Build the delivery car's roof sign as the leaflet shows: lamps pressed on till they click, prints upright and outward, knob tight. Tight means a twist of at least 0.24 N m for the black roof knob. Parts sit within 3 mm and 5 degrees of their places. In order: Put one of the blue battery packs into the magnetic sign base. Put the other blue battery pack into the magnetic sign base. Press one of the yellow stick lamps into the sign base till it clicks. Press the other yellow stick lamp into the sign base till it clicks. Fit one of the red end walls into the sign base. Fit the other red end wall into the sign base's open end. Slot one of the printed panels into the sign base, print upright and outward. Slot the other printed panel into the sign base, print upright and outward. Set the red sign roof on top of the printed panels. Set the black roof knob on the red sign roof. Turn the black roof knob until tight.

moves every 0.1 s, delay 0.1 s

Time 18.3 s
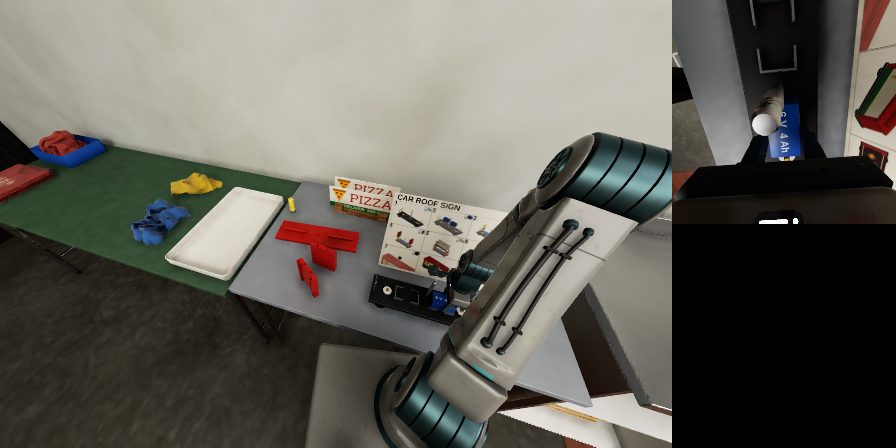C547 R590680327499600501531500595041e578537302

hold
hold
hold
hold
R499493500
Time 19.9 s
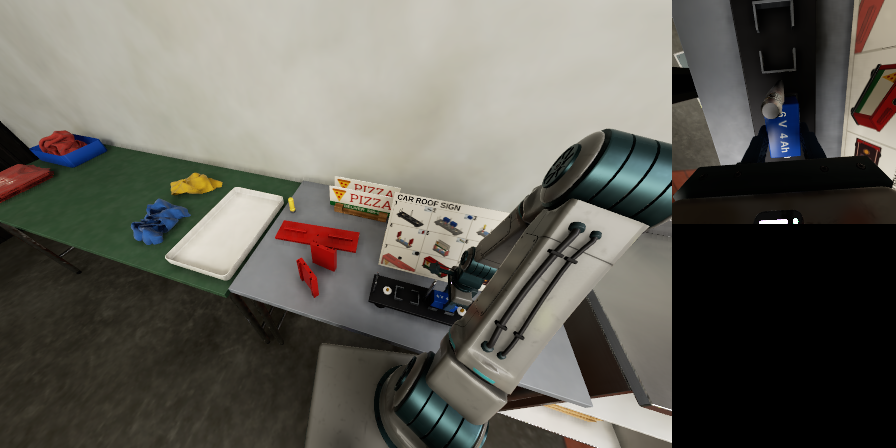C547 R590677327499600501531500595041e576535300

R500505500
R500505500
R500505500
R500505500
R500505500
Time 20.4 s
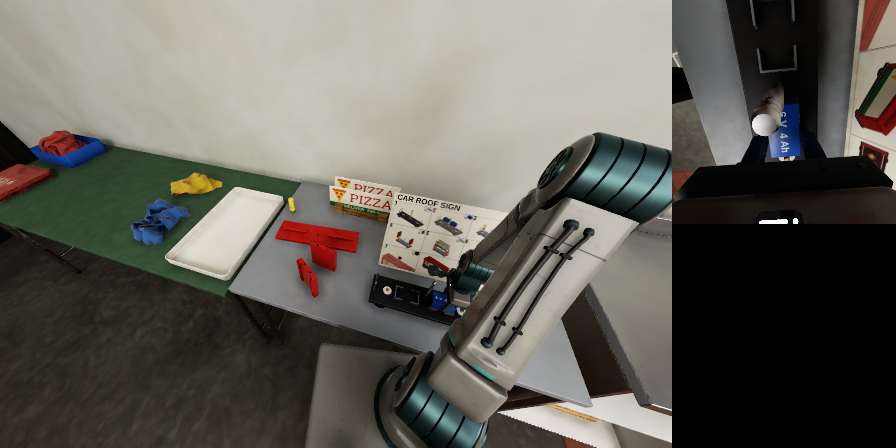C547 R590680327499600501531500595041e578537302

R500505500
R500499500
hold
hold
hold
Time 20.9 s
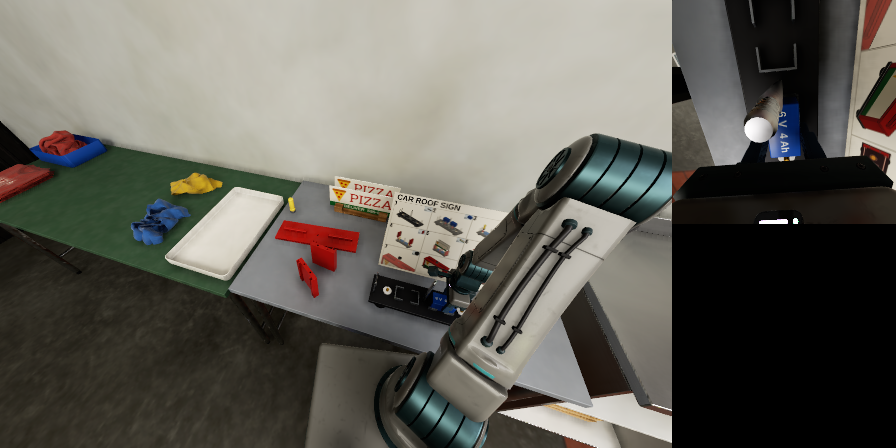C547 R590681327499600501531500595041e578538303

hold
hold
R499500500500500500514
hold
R500499500
R500492500
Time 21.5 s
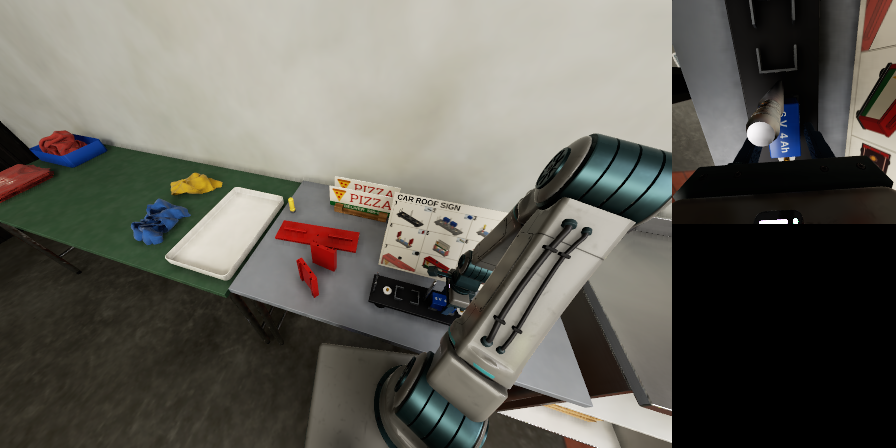C547 R590681327499600501531500595055e578538303

R500482499
R496467493
R493455487500500501512
R490447483
R489445481500500500500
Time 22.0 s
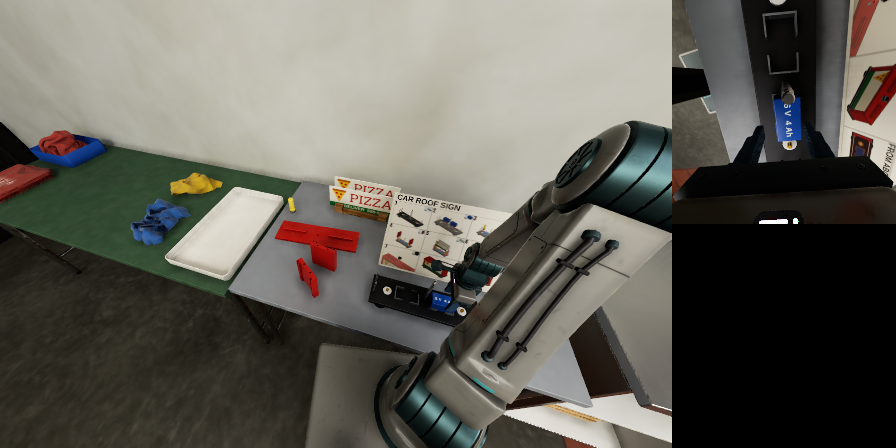C547 R588667325499600501531500595067e572529291

R488446482
R488449483
R491461486
R494474491
R498487496
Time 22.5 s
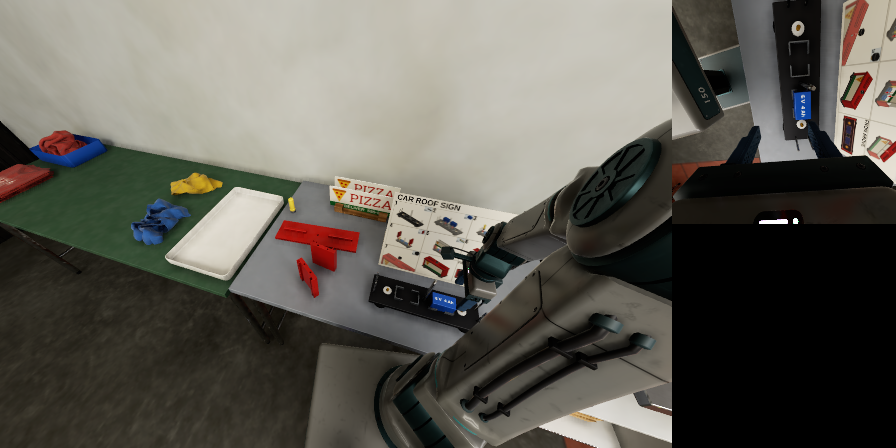C547 R583640316499600502531499595067e548517267

hold
hold
hold
hold
B507500495
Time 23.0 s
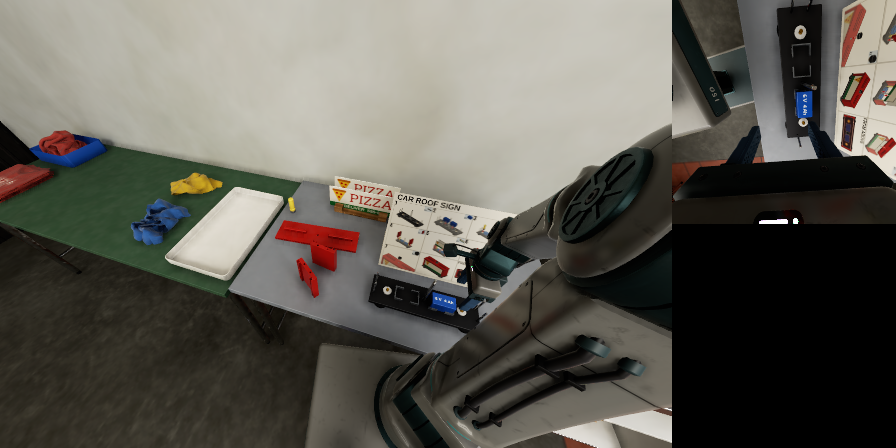C547 R582637315498600501531499595067e544516264

B520500485
B535499474
B548498465
B556498460
R501500500 B558498459
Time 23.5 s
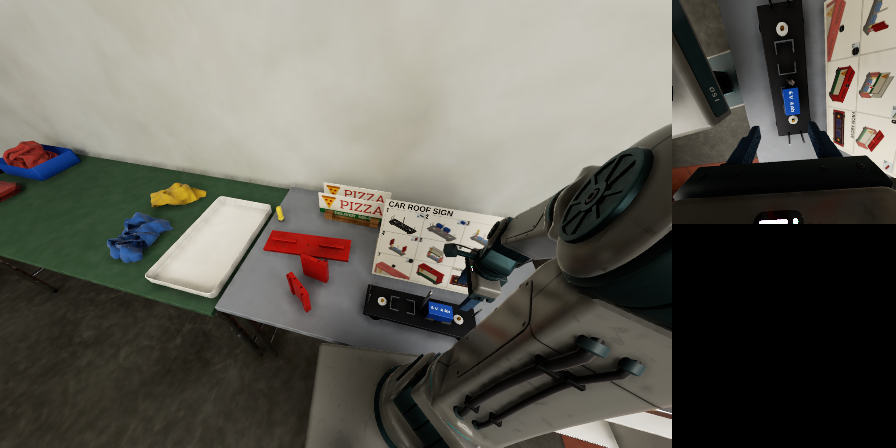C547 R582637315499600501531499595067e544516264

B556498459
B550498463
B540499471
B526499483
R499499499 B511500493
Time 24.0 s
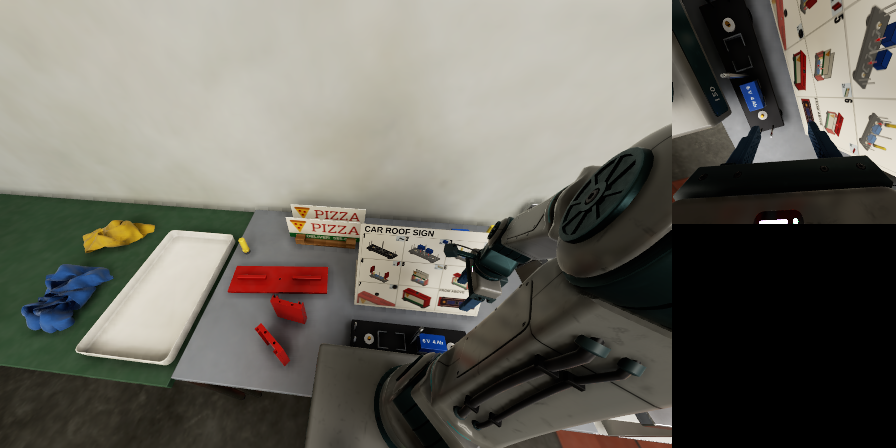C547 R582637314498600501531500595067e544516263

hold
hold
hold
hold
hold
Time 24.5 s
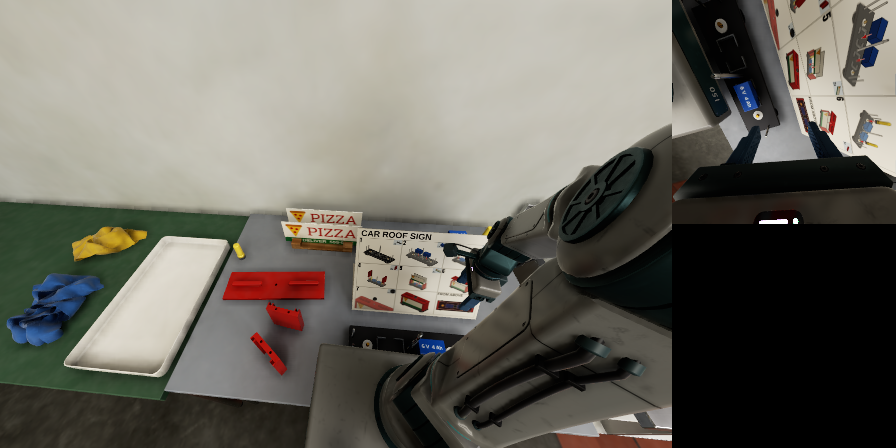C547 R582637315498600501531499595067e544516264

R500500499
hold
hold
R503493506500506500500
R508484514500514500500
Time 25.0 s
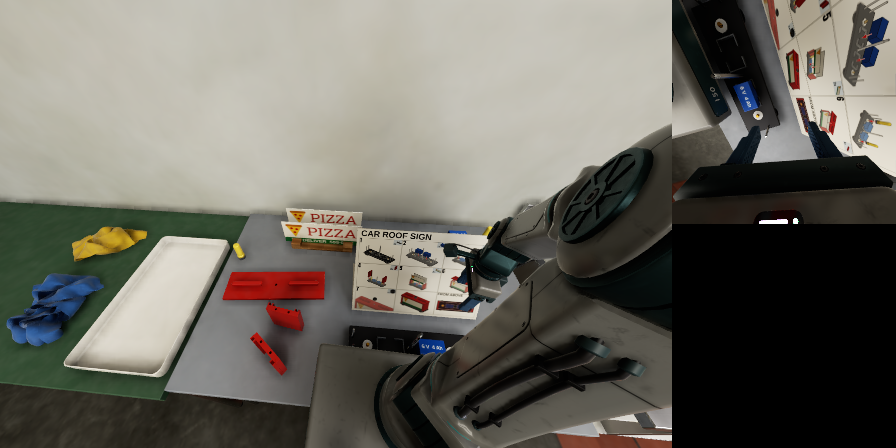C547 R582636315498600501534499594067e544516264

R514472525500524500500
R519464535500533500500
R523465543500538500500
R526473549500540500500
R530485554500541500500
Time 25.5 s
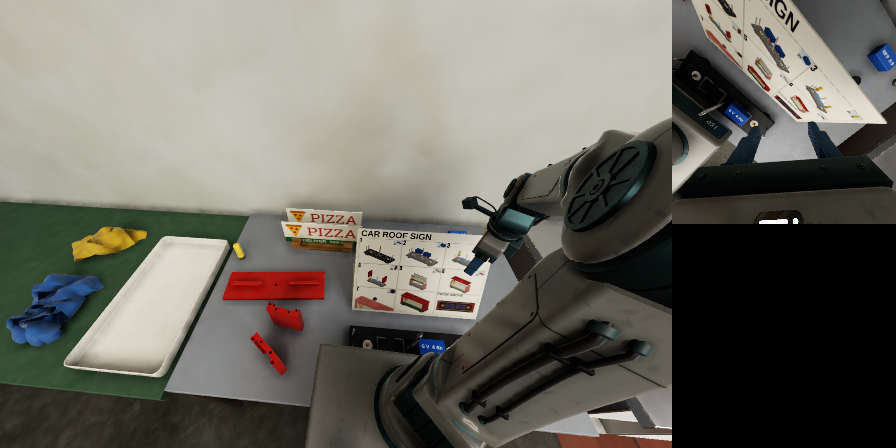C547 R592621332500600502577499564067e548517267

R531496557500541500500
R531505557500541500500
R529513555500541500500
R527527549500541500500
R524540544500541500500
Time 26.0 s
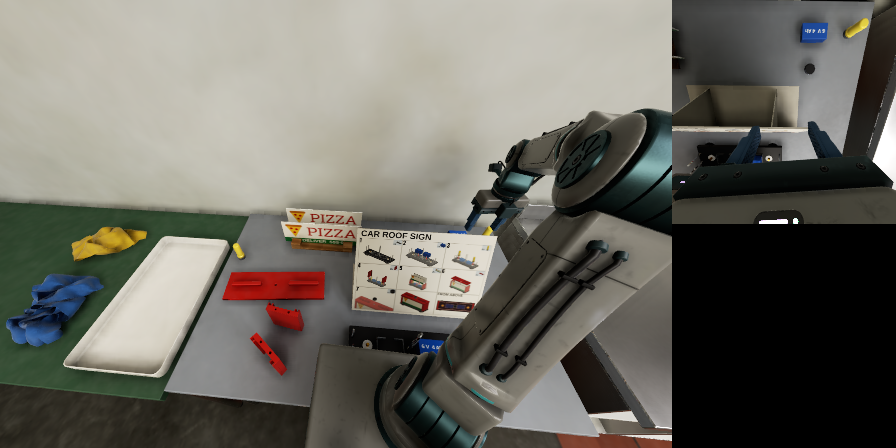C547 R608622361500600500600500493067e566526288

R521547540501541500500
R520549539501540500500
R521549538501540500500
R521550538500540500500
R521550538500540500500
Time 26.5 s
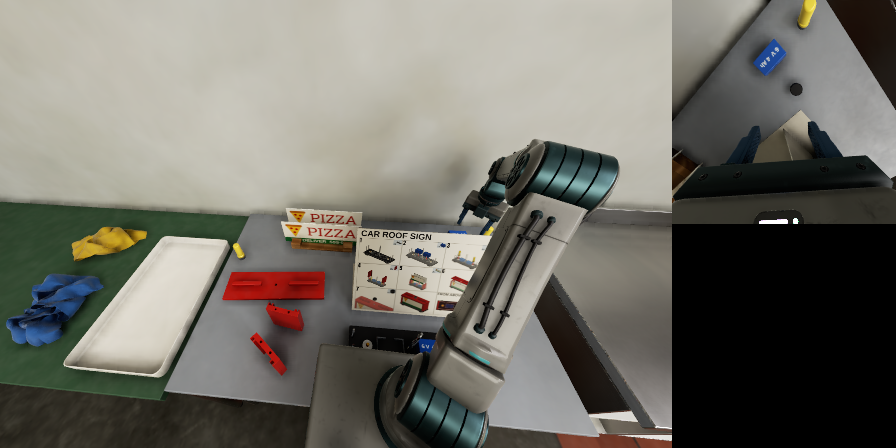C547 R620647382500600500568500426067e577545314

R521549538501539499500
R520548537501538499500
R519545535501536500500
R515535527501528500500
R510523517501519500500
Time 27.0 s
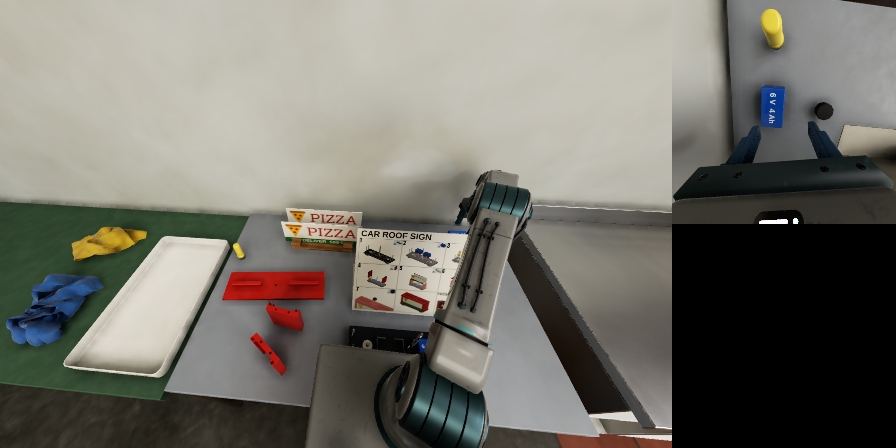C547 R630672401500600499505499400067e583576334

R504511508501509499500
R501504503
R500500501500500500500
hold
hold
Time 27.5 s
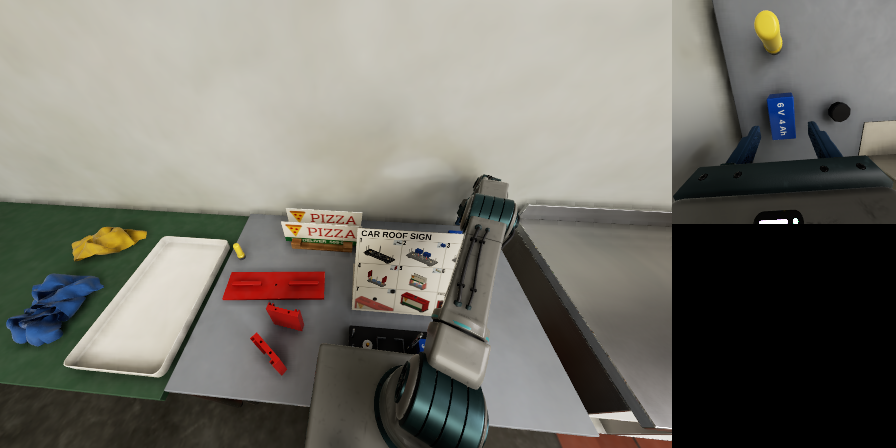C547 R632676405500600500493499400067e584587337

R499508501
R498515502
R499522502
R500522502500500499500
R500518500
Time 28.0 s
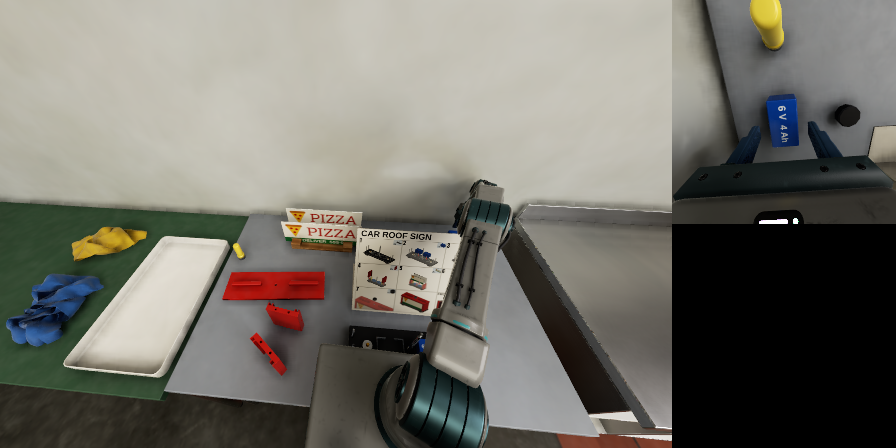C547 R632684406500600499493499400067e585593339

R500512500
R500506500
hold
hold
R500500500500500500460
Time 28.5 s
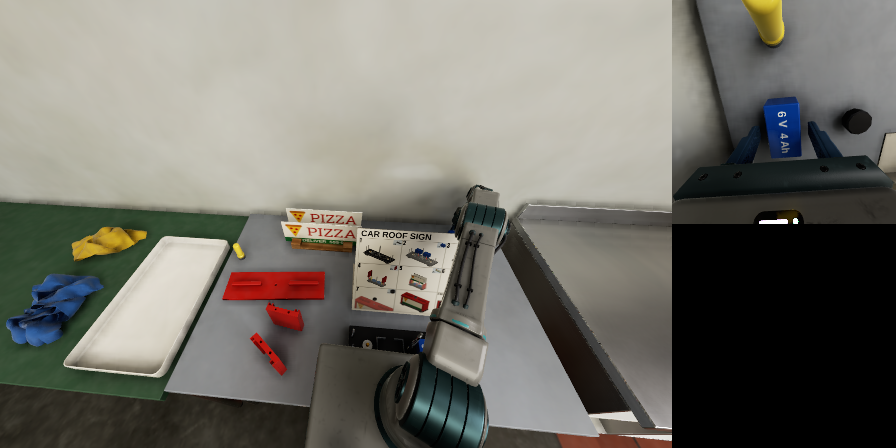C547 R631688406501600499493499400067e585595339

R500500500500500500460
R500500500500500500460
R500500500500500500490
R500500499500500500490
R500500499500500500490
hold
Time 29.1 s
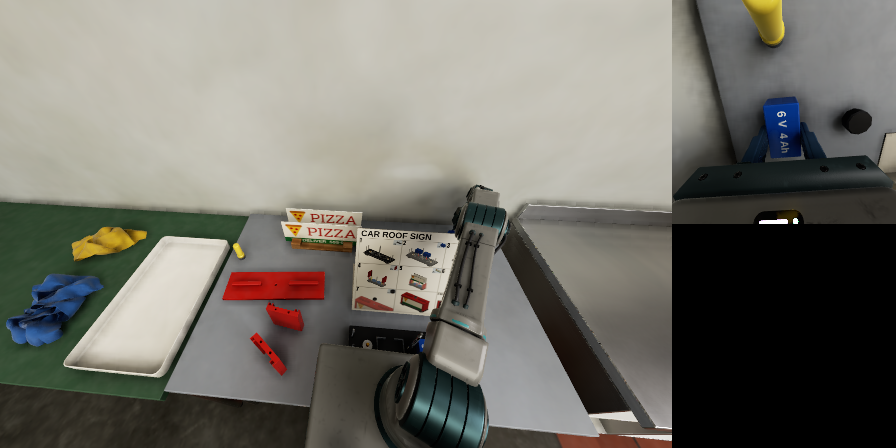C547 R631688406501600499493499400041e585595339

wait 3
R498490498
R495478494500501500500
R489461488500502500500
R482449480500503500500
R479442477500504500500
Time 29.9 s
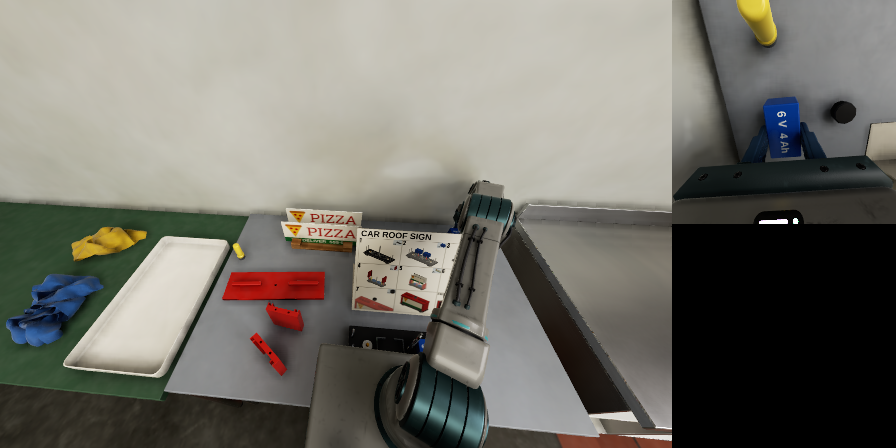C547 R628677402501600500491500400041e580577335

R478441475500504500500
R478442475499503501500
R477441475499503501500e481450471
R477441475500503500500
R477441474500504500500
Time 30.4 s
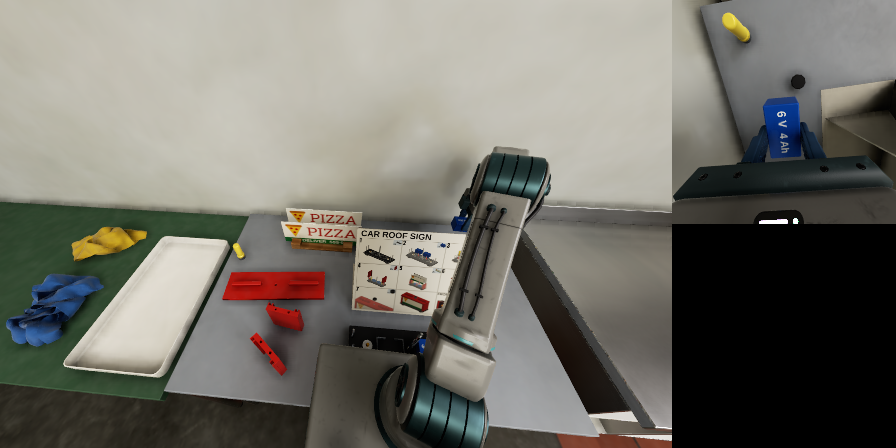C547 R617649390500600500485500401041e571553325

R476444472499504501500
R473448470499504501500
R468455464500504500500
R463463459500504500500
R460474455500504500500
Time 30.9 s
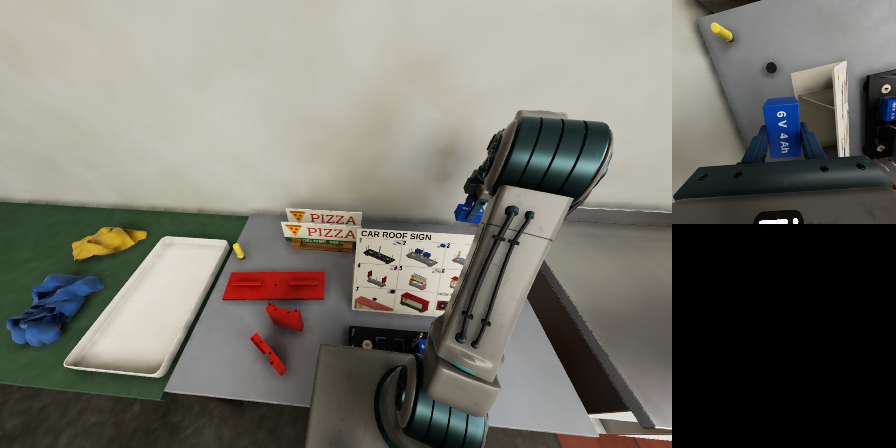C547 R603621374500600500477500403041e558531304

R458484453499504500500
R457493451499503501500
R456501451500503501500
R457513453500504500500
R460523455500504500500
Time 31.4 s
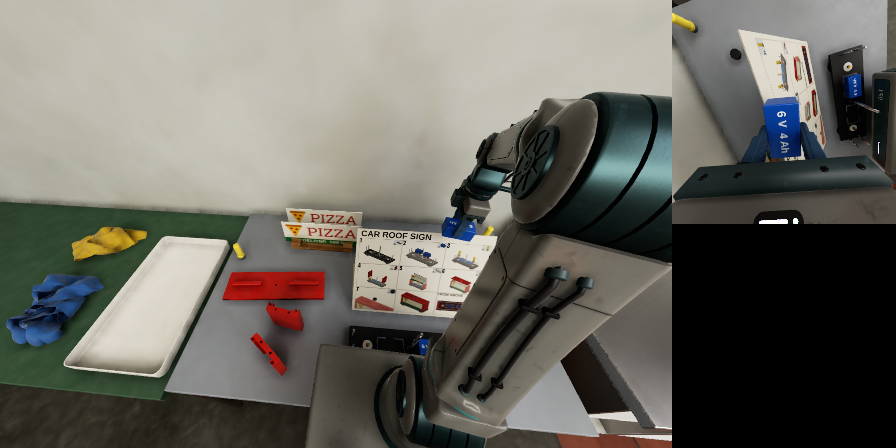C547 R580614350500600501471501404041e545518277

R465533461500504501500
R472539468499504501500
R481534478499503500500
R489524488
R495512494
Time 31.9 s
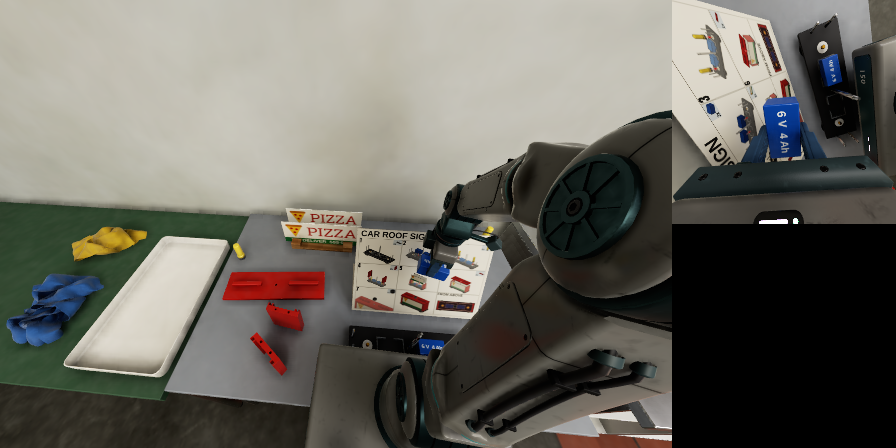C547 R563631331500600501464500407041e542517265

hold
R500499500
hold
B499500501
B491500509
B477500524
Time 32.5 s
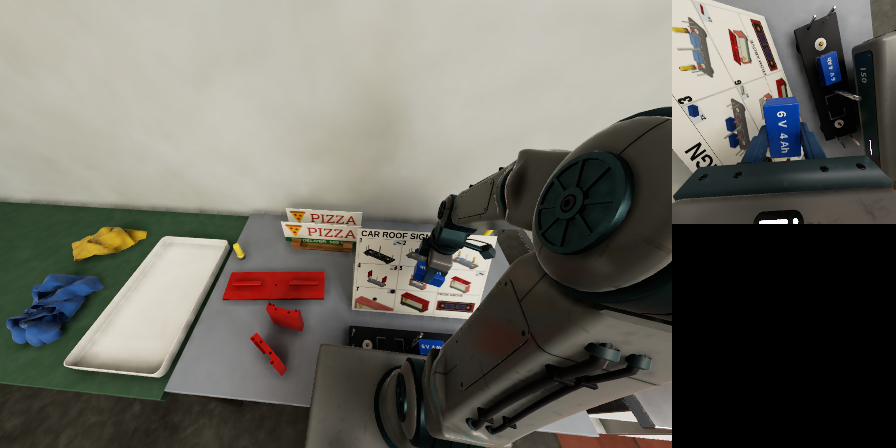C547 R562635329500600501464500407041e542517266

B462499541
R498498497 B451497554
B445497560
B445497558
B451497551
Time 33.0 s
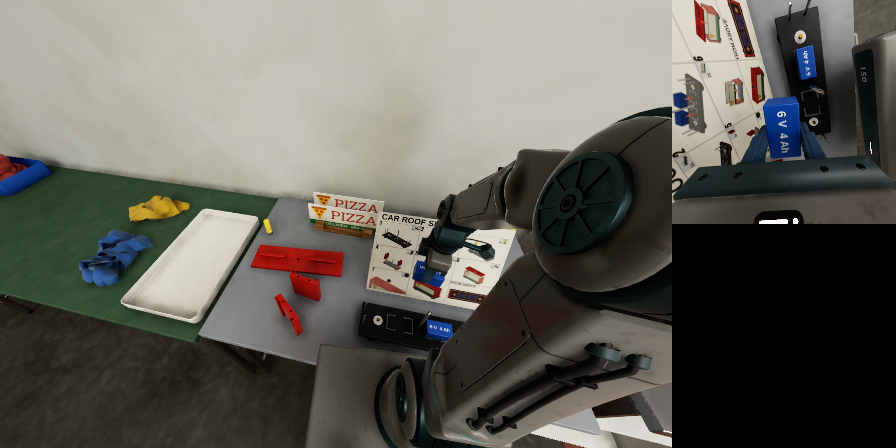C547 R562634329500600500464500407041e542517267

B462498541
B476499524
R502500502
hold
hold
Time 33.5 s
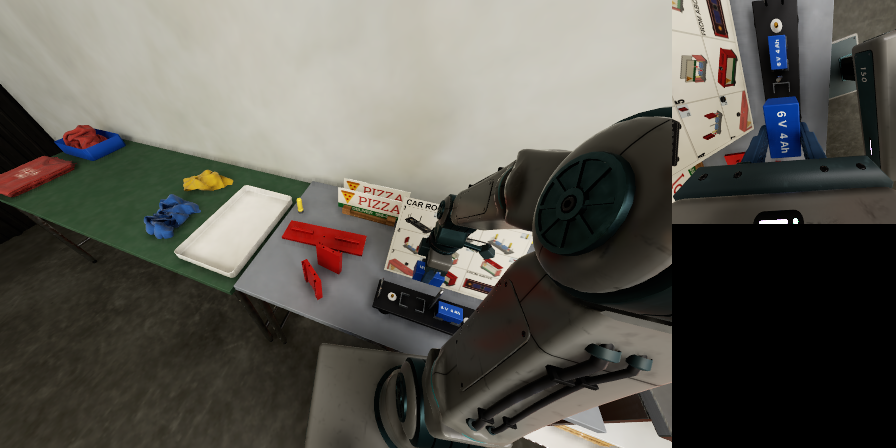C547 R562634330500600501464501407041e542517267

hold
hold
hold
R493507502
R485517503
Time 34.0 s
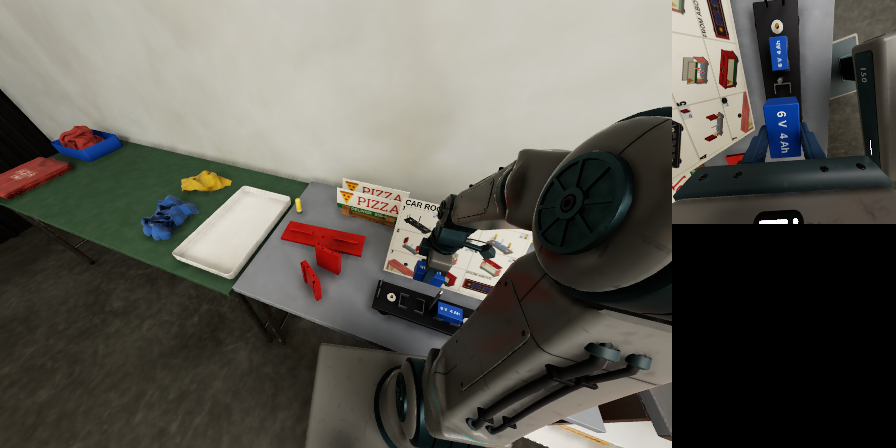C547 R562634329500600501464500407041e542517266

R475531505
R469542506
R479549504
R496552501
R516549498
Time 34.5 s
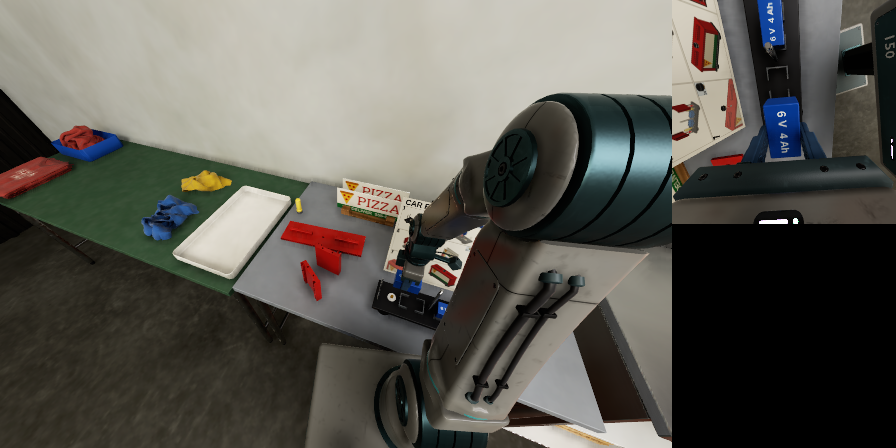C547 R551656332500600500464500407041e542522290

R529544496
R528533496
R521521497
R510510498
hold
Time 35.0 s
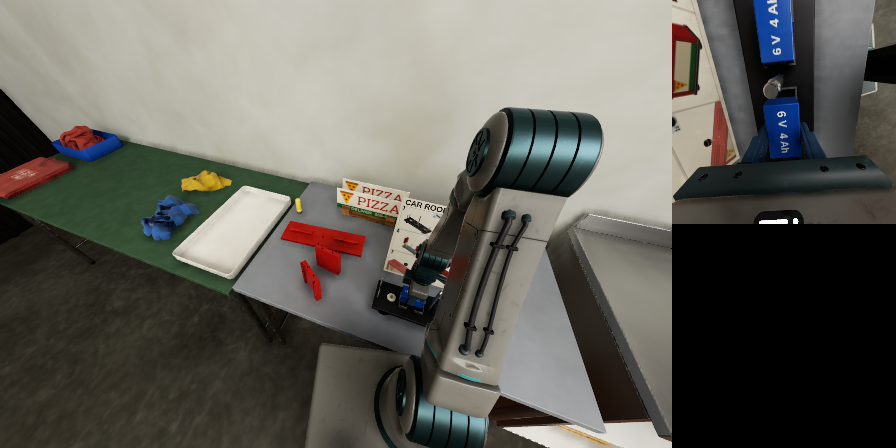C547 R561674330499600500464500407041e552531305

hold
hold
R500500499
R500502499499500500500
R500504499498500500500
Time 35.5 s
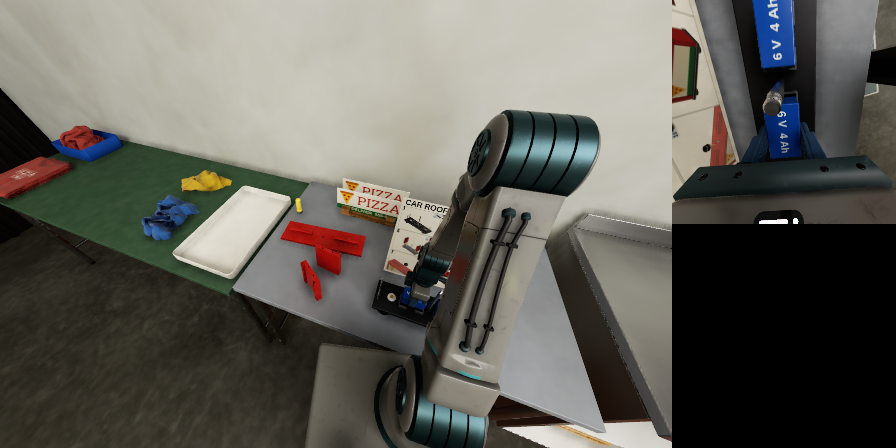C547 R562675330500600500464500407041e553531306

R500505500
R500506499
R500505499
R500505500
R500505500
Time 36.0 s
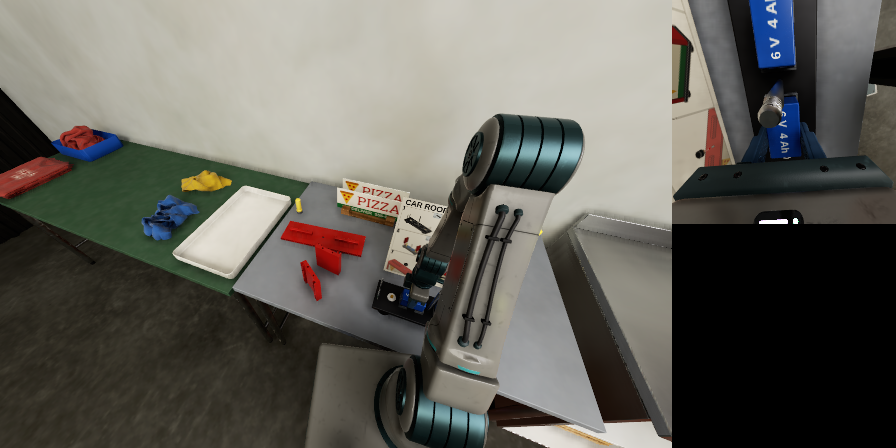C547 R562678330500600499464499407041e554533310

R500505500
R500505500
R500505500
R500505500
R500504500
